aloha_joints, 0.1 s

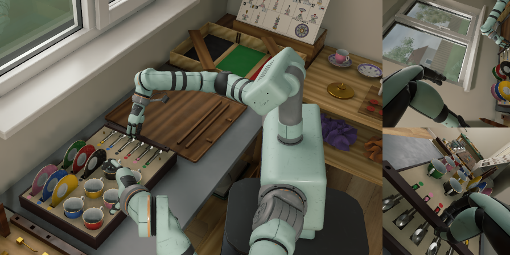R joints 50 60 -30 84 122 -87 -24, 553 -278 99, -1 0 -100, 33 94 0, 12, tips 13 29 104, 18 53 105, 4 53 105. L joints 33 85 23 109 137 -72 -16, 471 310 451, 59 -26 -77, -30 81 -50, 81, tips 13 10 103, 18 -89 104, 3 -90 105. Torso joints 194. Camera 241 1026 1259, 7 -77 -64, -99 -15 7
[0.581, 1.490, 0.395, 1.895, 2.398, -1.265, -0.275, 1.00, 0.013, 0.010, 0.103, 0.018, -0.089, 0.104, 0.003, -0.090, 0.105, 0.879, 1.052, -0.518, 1.463, 2.129, -1.510, -0.427, 0.15, 0.013, 0.029, 0.104, 0.018, 0.053, 0.105, 0.004, 0.053, 0.105, 0.194]

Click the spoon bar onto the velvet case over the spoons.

[0.579, 1.490, 0.398, 1.897, 2.399, -1.265, -0.274, 1.00, 0.013, 0.010, 0.103, 0.018, -0.089, 0.104, 0.003, -0.089, 0.105, 0.889, 1.002, -0.530, 1.425, 2.061, -1.465, -0.431, 0.00, 0.014, 0.038, 0.101, 0.018, 0.048, 0.103, 0.004, 0.050, 0.104, 0.194]
